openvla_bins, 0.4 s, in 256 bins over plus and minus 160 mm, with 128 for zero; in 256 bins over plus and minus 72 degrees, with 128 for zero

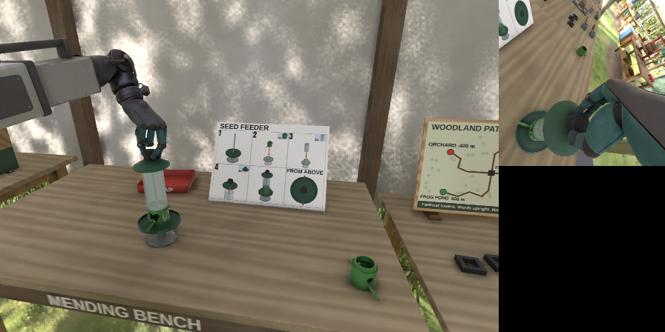R -259 -35 749, -14 95 29, 89 25 -37, 25, tips 15 25 122, 24 65 123, 6 66 122, -8 30 74, -17 31 65. Base. Camera 507, -1 -93 -36

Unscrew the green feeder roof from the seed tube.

128 127 130 127 59 101 29 126 116 136 129 134 131 129 135 132 128 127 125 128 128 125 128 128 128
